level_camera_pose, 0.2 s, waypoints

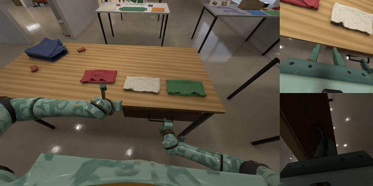R 173 678 268, 7 54 84, -4 84 -54, 12. L -139 491 300, 6 79 61, 100 -1 -8, 41. Base. Camera 1421, 0 80 60, 100 0 0
R543670317507554584496584446012 L465623325506579561600499492041 B500500500

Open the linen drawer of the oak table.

R543670314507555583495583445000
